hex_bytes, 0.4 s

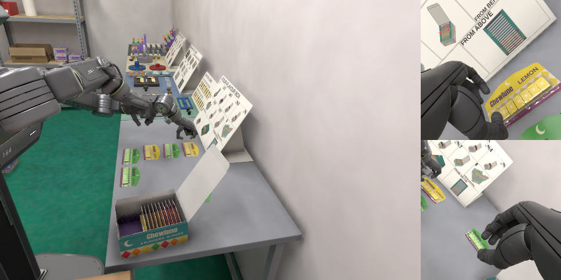R -195 381 779, 6 100 3, 92 -7 39, 13, tips 13 27 104, 19 52 106, 5 53 105, -8 34 55, -18 33 50. L -73 604 1076, 0 100 0, -97 0 -23, 18, tips 14 -18 91, 14 -61 92, 6 -36 62, -9 -34 55, -18 -33 50. Base. Camera 643, 3 49 87, 100 -6 0

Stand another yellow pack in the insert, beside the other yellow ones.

800800800800800800D6E8008008008008008008008008008008008008008008007FF80B957800800800C66800800800800800800800800800800800800800800800800800800
